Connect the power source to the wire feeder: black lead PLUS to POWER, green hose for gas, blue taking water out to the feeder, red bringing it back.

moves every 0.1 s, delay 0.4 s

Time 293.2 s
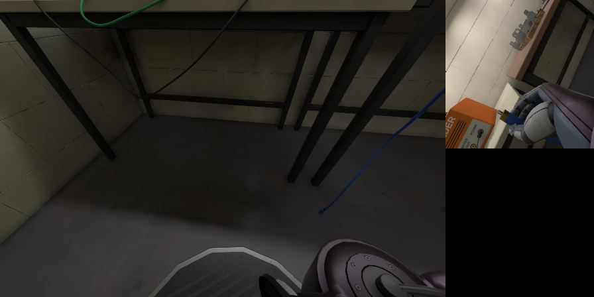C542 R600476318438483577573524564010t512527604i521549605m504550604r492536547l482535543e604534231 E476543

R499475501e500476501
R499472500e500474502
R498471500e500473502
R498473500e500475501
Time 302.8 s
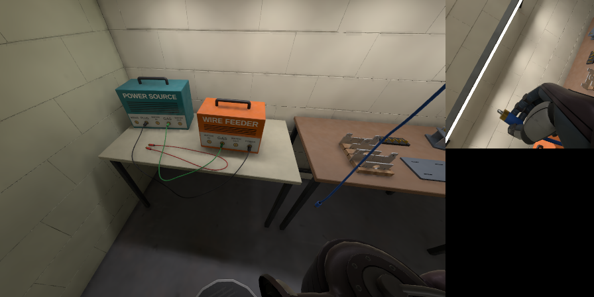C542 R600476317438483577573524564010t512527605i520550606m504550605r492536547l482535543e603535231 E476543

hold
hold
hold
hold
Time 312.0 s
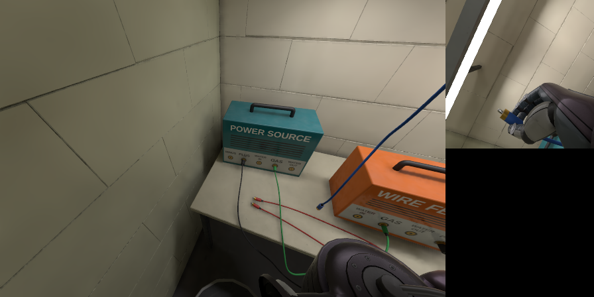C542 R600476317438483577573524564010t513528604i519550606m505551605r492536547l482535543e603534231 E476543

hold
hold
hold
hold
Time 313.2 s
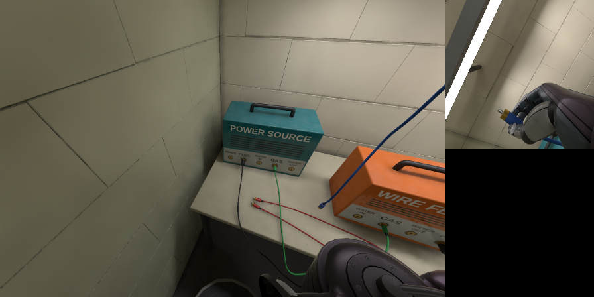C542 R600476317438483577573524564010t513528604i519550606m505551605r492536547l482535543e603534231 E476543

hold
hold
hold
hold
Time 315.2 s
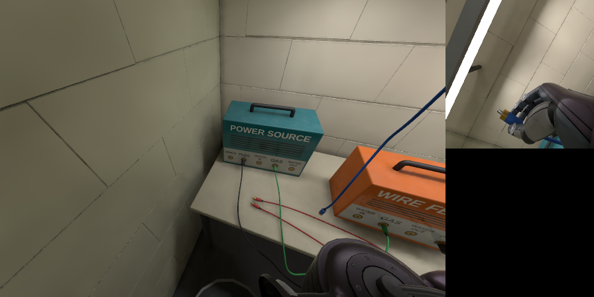C542 R600476317438483577573524564010t513528605i521550606m505551605r492536547l482535543e603534231 E476543

Rt504523491i497487495
hold
hold
hold
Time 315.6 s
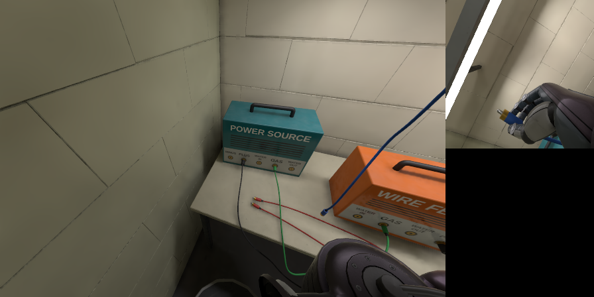C542 R600476317438483577573524564010t513528605i521550606m505551605r492536547l482535543e603534231 E476543

hold
hold
R498503511499502501500
R499507522498504502500
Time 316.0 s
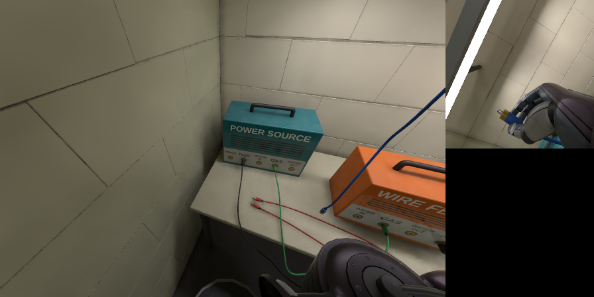C542 R600476317438483577573524564010t513528605i521550606m505551605r492536547l482535543e603534231 E476543

R499510532496506504500
R499513538496507505500
R499514541496508505500i497486494
R499516541495508504500
R499518537494507504500
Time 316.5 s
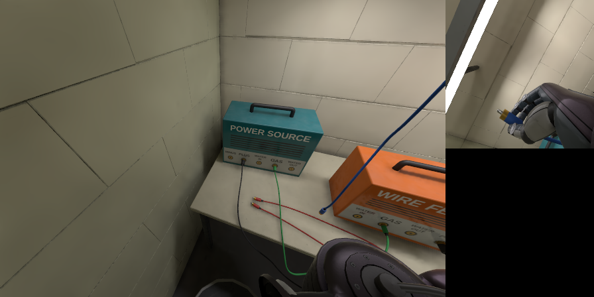C542 R600477321441483579574526562010t513528605i521550606m505551605r492536547l482535543e603533232 E476543

R499521531494506503500
R498525524493504502500
R497528518492503500500
R498531512491502499500
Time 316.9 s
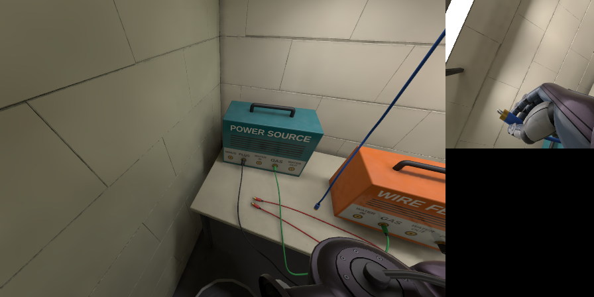C542 R601483338450485585578535552010t513527605i520550606m505550605r492536547l482535543e603526237 E476543

R499533507490501499500
R500536502489501499500e499499496
R502540497489503499500
R504543492488504499500
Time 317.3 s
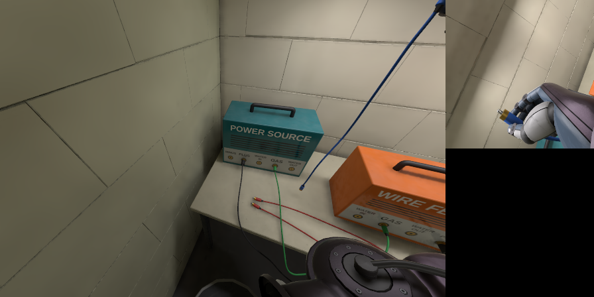C542 R601494348456492589580542543010t513527605i520550606m505551605r492536547l482535543e602522241 E476543

R505545488487504499500
R506546487487504499500
R507547487487504499500e503513492
R506547488487504500500e504514494
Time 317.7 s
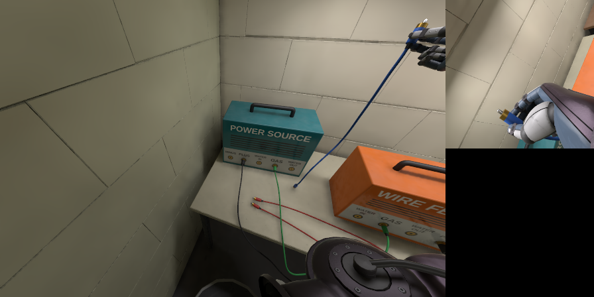C542 R602509350458506591582546535010t513527605i520550606m505551605r492536547l482535543e602522239 E476543

R505547488487503500500
R505548488487503499500
R505547488487502499500
R504548488486502499500
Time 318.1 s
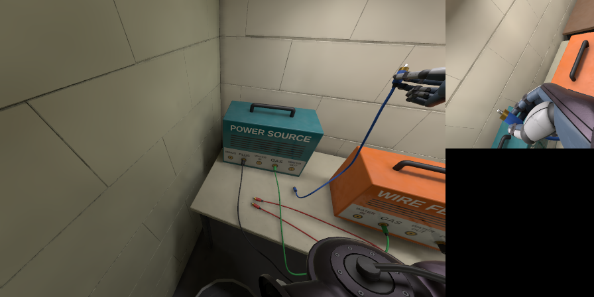C542 R606529344464522591584550521010t513527605i520550606m505551605r492536547l482535543e602524234 E476543

R504547488486501499500
R504547488487501499500
R504547488487501499500
R503546485487501500500
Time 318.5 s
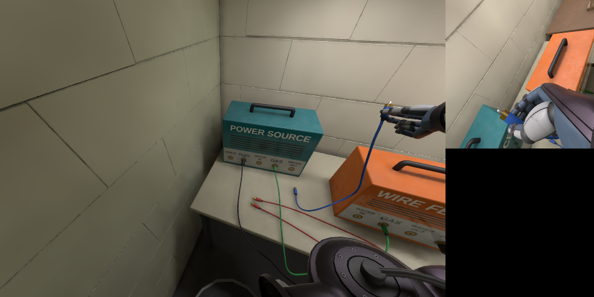C542 R608549339467538587585553509010t513527605i520550606m505551605r492536547l482535543e602526232 E476543

R502545483487501501500
R501544479487502501500
R500543477488502501500
R500542475488501502500
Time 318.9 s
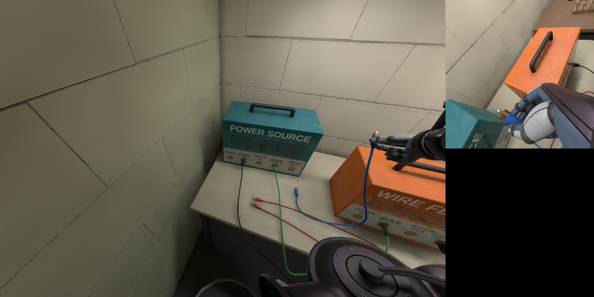C542 R611570334469554579585552498010t513527605i520550606m505551605r492536547l482535543e602526233 E476543

R500541475489501502500
R500537477490501502500
R499531481491501502500
R499522487493501501500
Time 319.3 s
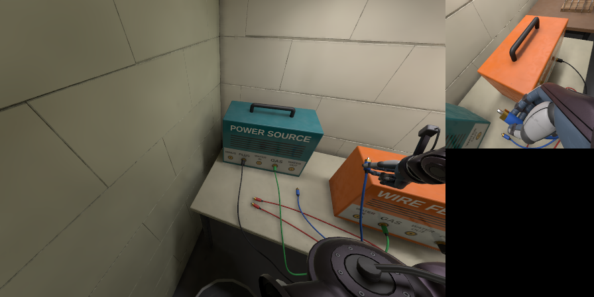C542 R612589325470566569584552487010t513527605i520550606m505551605r492536547l482535543e602527234 E476543

R499514491495500501500
R499507496
hold
hold
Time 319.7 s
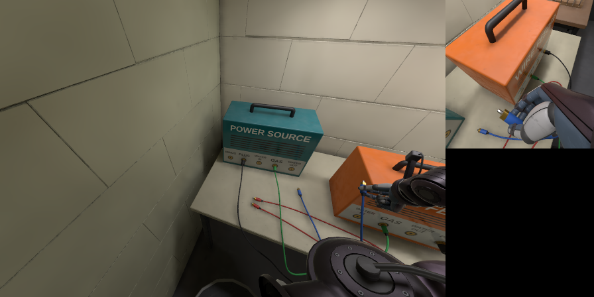C542 R612604315468574560582553479010t513527605i520550606m505550605r492536547l482535543e603528235 E476543

hold
R498499500
hold
R498503500e500501503
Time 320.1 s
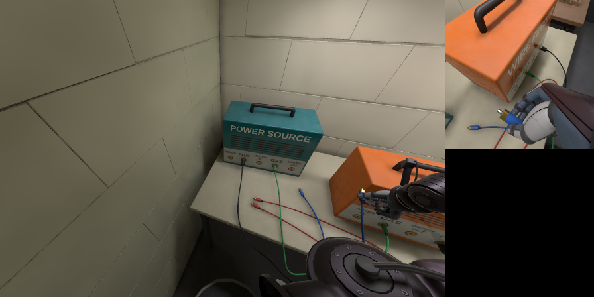C542 R613608313467576556582553476010t513527605i520550606m505551605r492536547l482535543e603528236 E476543

R498509501e500507503
R499516501e500516502
R499521501e500522501
R499526500e501525502
R498526500e501525502
R498525500e501524502
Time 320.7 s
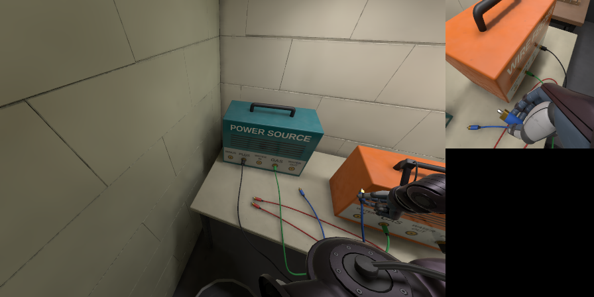C542 R612609313467576556582553476010t513527605i520550606m505551605r492536547l482535543e603528236 E476543

R498522501e501523501
R498520501e500521501
R499520500e500521501
R499520500e500521500
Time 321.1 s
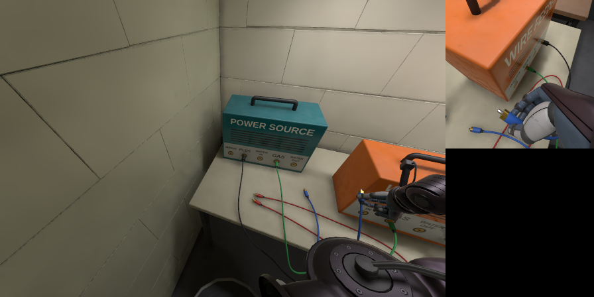C542 R613610313467576556582553476010t513527605i520550606m505550605r492536547l482535543e603528236 E476543

R499520500e500521500
R498521500e500522501
R498521501e500522501
R499522501e500524501
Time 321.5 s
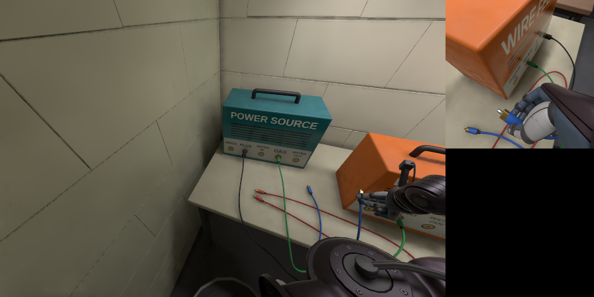C542 R612610313467576556582553476010t513527605i520550606m505551605r492536547l482535543e603528237 E476543

R499521501t505523490i497485494m500491496e500524500
R499517500e499521499
R498511500e499514499
hold
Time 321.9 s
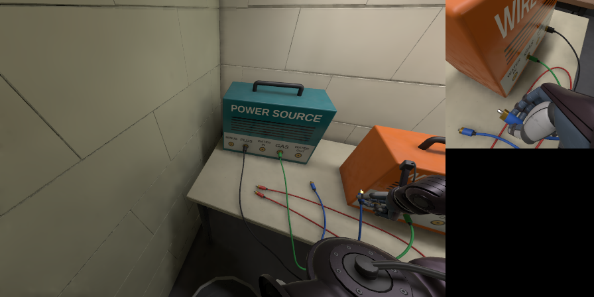C542 R612610313467576556582553476010t513527605i520550606m505550605r492536547l482535543e603528237 E476543

hold
hold
hold
R508502494499502498500
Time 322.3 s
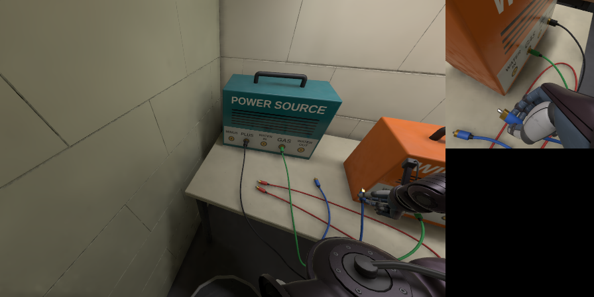C542 R613608313467576556582553476010t513527604i520550606m505551605r492536547l482535543e603527236 E476543

R518504487498503496500
R527507481497504494500
R532508479496504493500
R533510481496504493500
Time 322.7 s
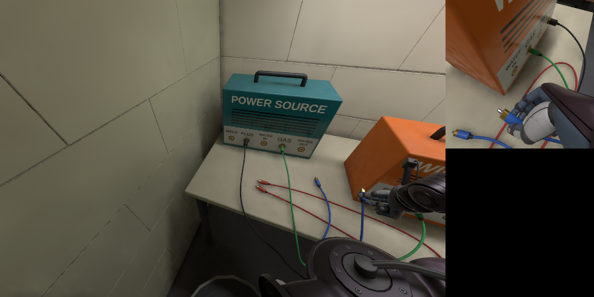C542 R613608313467576556582553476010t513527604i520550606m505551605r492536547l482535543e603527236 E476543

R531512484496504493500
R525515492497504495500
R519517500497503496500
R512516507
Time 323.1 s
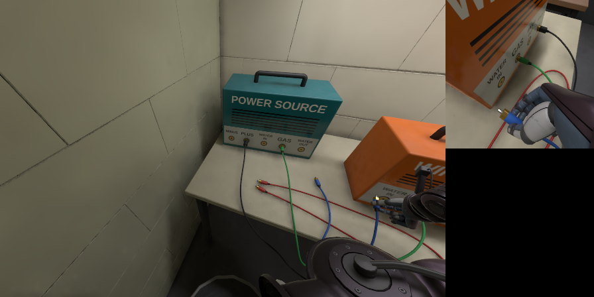C542 R621610307474579555583547471010t513527604i520550606m505550605r492536547l482535543e602527234 E476543

R507514510
R503511509
R501507506
R499503503500500499500
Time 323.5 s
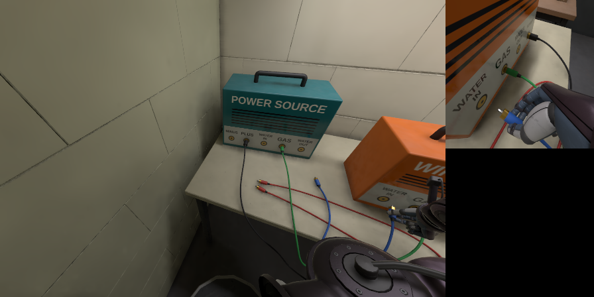C542 R635617302484584552585539464010t514527604i520550606m505550605r492536547l482535543e604530237 E476543

hold
Rt503523491
hold
hold
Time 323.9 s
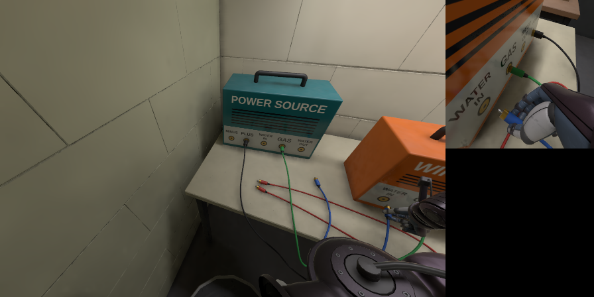C542 R637622305485584552585538464010t514527604i520550606m505550605r492536547l482535543e605533241 E476543

R501500506500498500500
R503500511500497500500
R504500514499497500500
R503499513499498500500
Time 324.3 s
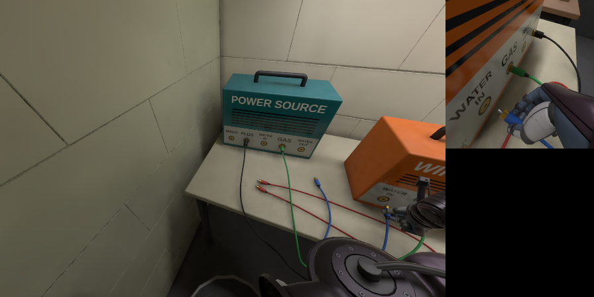C542 R637622305485584552586537464010t513527604i520550606m505550605r492536547l482535543e606534242 E476543

R502499509500499500500
R501499506
hold
R500498503
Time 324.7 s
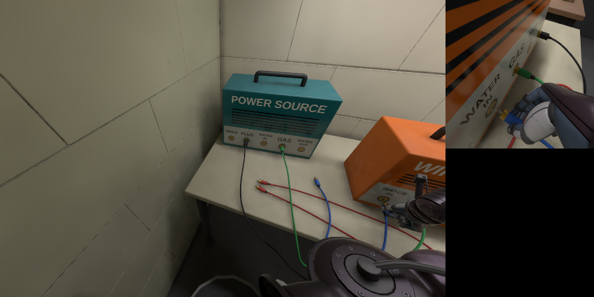C542 R638622308483584551586537466010t513527604i520550606m505550605r492536547l482535543e606534245 E476543

R500496502
R500495501
R501494501
R501494501
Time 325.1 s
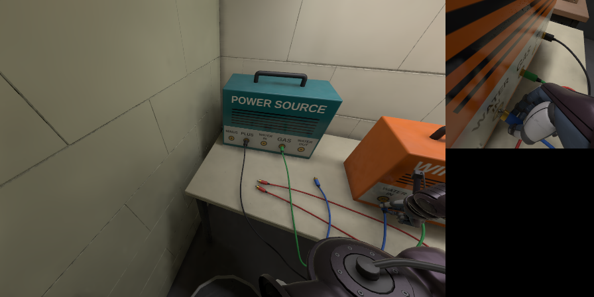C542 R639622311483585551587537467010t512527604i520550606m505550605r492536547l482535543e606535247 E476543

hold
R499499502
hold
hold
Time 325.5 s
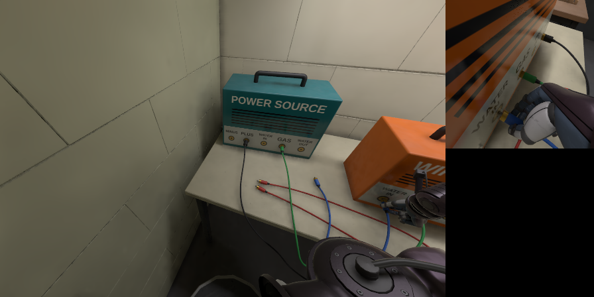C542 R640621311483585550587537467010t512527604i520549606m505550605r492536547l482535543e606534247 E476543

hold
R496498508t508536481i496479490m499485493r500500501
R494497514t511547464i495471483m498477486
R495498517t512548463i495470482m499476485
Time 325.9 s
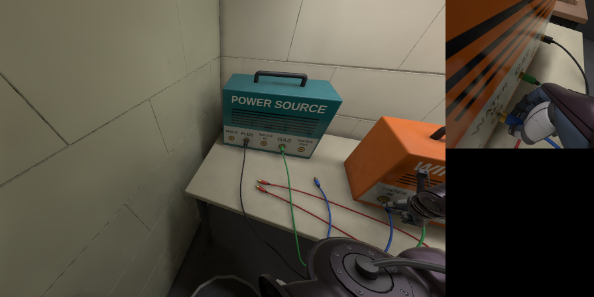C542 R640620310483585550587537467010t511527604i520549606m505550605r492536547l482535543e606534246 E476543

R497499518501499500500t511548462i494469481
R497500521t510547462i495471483m499476484r500500499
R497501522
R496501520
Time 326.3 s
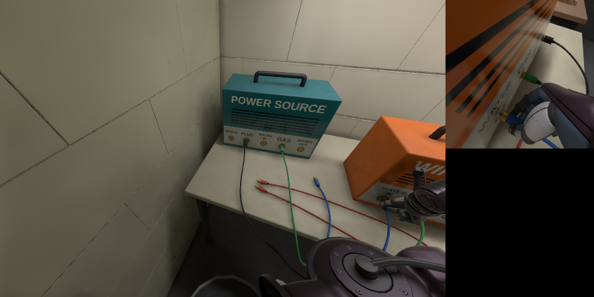C542 R639620312483585550587537466008t512529604i519550606m504550605r492536547l482535543e606534248 E476543

R496501517
R495500509
R495500501
R495500501
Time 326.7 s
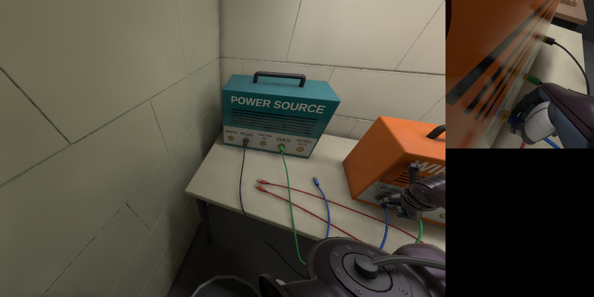C541 R640620316484585549586537465008t509530603i520551606m504551605r492536547l482535543e607535252 E476543

hold
hold
R496499502t511544467i494470484m499475484
R497499500t509539475i495474487m499478488
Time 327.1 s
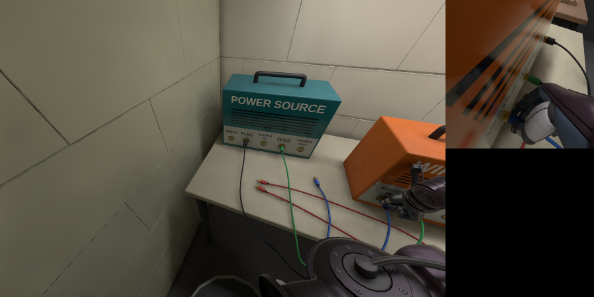C542 R640620314483585550587537466008t509531603i520551606m505552605r492536547l482535543e606534250 E476543

R497499498t507533482i496478490m499482491
R497498498t506530485i496480491m499484492
R498498498t504527487i497481493m498485493
Rt503526488i498483493m496486493
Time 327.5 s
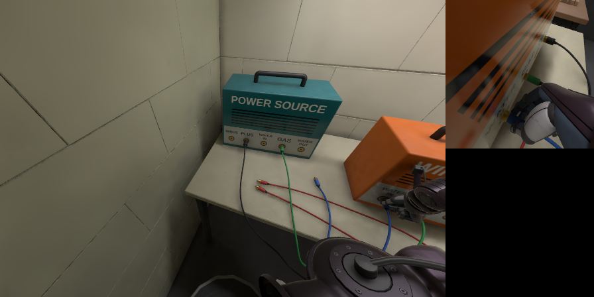C542 R640620313483585550587537467008t510530603i520551606m505552605r492536547l482535543e606534248 E476543

Rt503524489i498484494m499487494
Rt502523490i497485494m499488494
Rm499488495
Rt501512496i498493498m499494498
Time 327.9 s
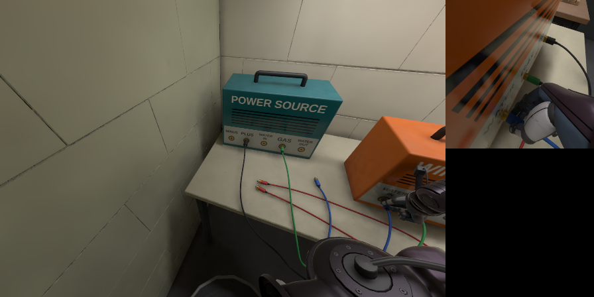C542 R640620312483584551587537467009t511529604i521551606m506551605r492536547l482535543e606533247 E476543

Rt500501500i499500500m499500500
Rt500498500i500502500m500502500
Rt500496500i500504500m500504500
Rt500493499i500507499m500507499r500500501l500500501
Rt501494500i499505499r500498505l501498502
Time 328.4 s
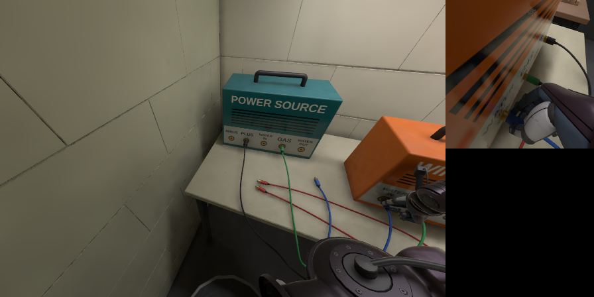C542 R640620312483584551587537467010t511529604i521552606m505552606r492536547l482535543e606533247 E476543

Rt501497500i499502499m500501499r500499504l500498504
Rl500499503
R498496499i499499500m500498500r500498503l500500502
R498490496r500498503l500501503
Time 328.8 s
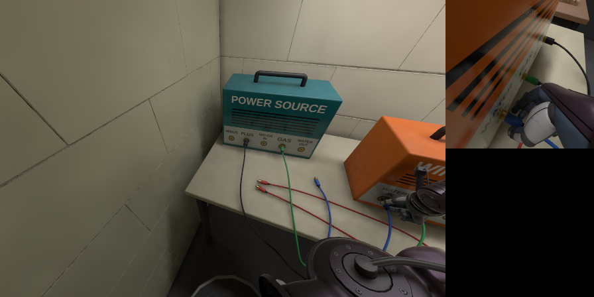C542 R640619312483584551587537468021t511523604i521557606m505557606r492536547l482535543e606533247 E476543

R494484490499499499500i500499500
R486482484498497498500e495488481
R475483481496495497500r500501502l501499502e493486479
R465486482495492495500
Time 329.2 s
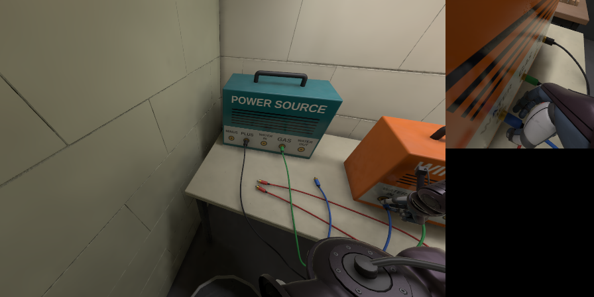C542 R640618311483584551587537468023t512522604i520558605m505557605r492533552l482533547e606533246 E476543

R458490492493490493500r500501501
R453493507491488492500
R454497525490488491500
R456500541490487490500
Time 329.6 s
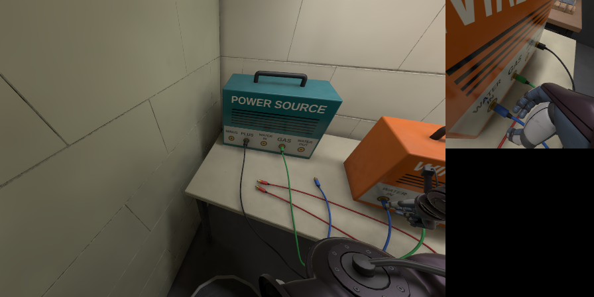C542 R635613306483586548589534470023t512522604i520557605m505557605r492533554l482534549e604528239 E476543

R461503549491487489500
R466506552493488490500
R472508547494491491500e500523555
R479510538496493493500e496517546
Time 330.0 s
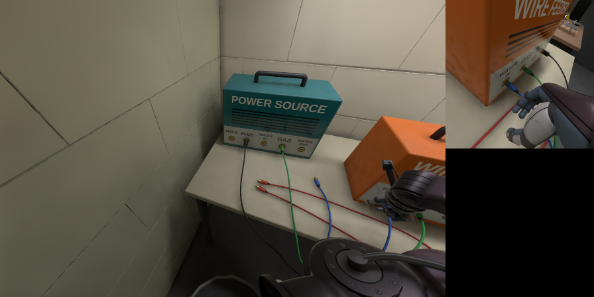C542 R615610309488594533597519483023t512522604i520557605m505557605r492533555l482533550e603524242 E476543

R486510527497495495500e495514534
R491507519498496497500e496511522
R494504510e498506511
R497501504e498502506
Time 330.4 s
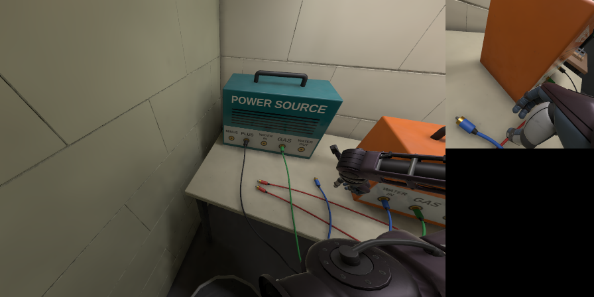C542 R603612328497598521600504496023t512522604i520557605m505557605r492534555l482533550e605532265 E476543

hold
hold
hold
hold
